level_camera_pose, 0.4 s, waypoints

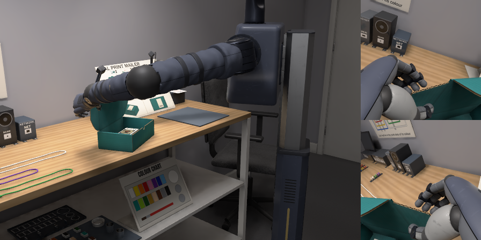R -248 376 1754, -27 57 -77, -95 -5 30, 29, tips 15 24 124, 21 69 125, 4 69 125, -13 70 122, -27 72 109. L -337 377 1476, 22 58 79, 95 4 -30, 29, tips 15 -25 124, 21 -69 126, 4 -70 125, -12 -70 122, -28 -72 109. Base. Camera 1418, 0 28 96, 100 1 0
R438594689473557423405495530029t500500500i500500500m500500500r500500500l500500500 L416594619522558579595504470029t500500500i500500500m500500500r500500500l500500500 B500500500

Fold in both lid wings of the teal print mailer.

R438594688473557423405495530029t500499499m500501500 L416594619522558579595505470029m500501500l500501500
